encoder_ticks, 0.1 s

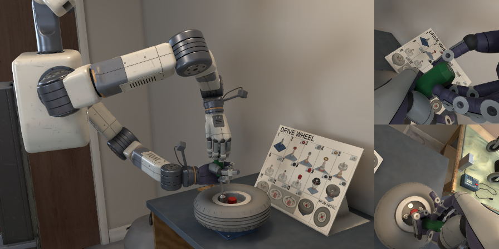R joints 106 13 -121 87 102 -80 162, 544 -61 1107, 3 33 -94, -7 -94 -34, 21, tips 16 27 124, 21 60 124, 4 67 125, -13 59 122, -28 62 109. L joints 34 6 -78 81 127 70 6, 590 -96 1053, 78 -62 -4, -62 -78 6, 15, tips 24 -7 124, 20 -37 70, 6 -35 69, -10 -33 63, -21 -38 55. Torso joints 880. Base. Camera 85 -1429 1562, 24 94 -24, 96 -26 -6
3250,2195,666,3043,3212,1133,3893,21,16,27,124,21,60,124,4,67,125,-13,59,122,-28,62,109,2433,2117,1159,2972,3490,2844,2118,15,24,-7,124,20,-37,70,6,-35,69,-10,-33,63,-21,-38,55,880,0,0,2048

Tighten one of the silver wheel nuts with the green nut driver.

3250,2194,667,3044,3214,1135,3894,19,15,28,124,21,61,124,4,66,125,-13,59,122,-28,61,109,2451,2162,1143,3005,3496,2753,2132,16,20,-8,125,21,-39,66,5,-38,65,-10,-37,59,-21,-38,55,880,0,0,2048
